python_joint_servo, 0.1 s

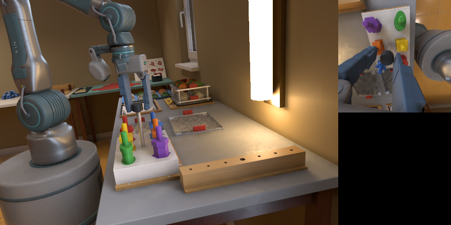R joints 37 -7 128 1 60 -95, 296 -196 179, 0 3 -100, -84 54 2, 43. Torso joints 106. Base. Camera 197 -886 336, 28 92 -26, 94 -32 -11
arm.servo_j([0.648, -0.114, 2.232, 0.021, 1.041, -1.657])
arm.gripper.move(0.043)
torso.move(0.106)
base.move(0.000, 0.000, 0.000)

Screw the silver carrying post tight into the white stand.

arm.servo_j([0.662, -0.100, 2.219, 0.008, 1.048, -2.151])
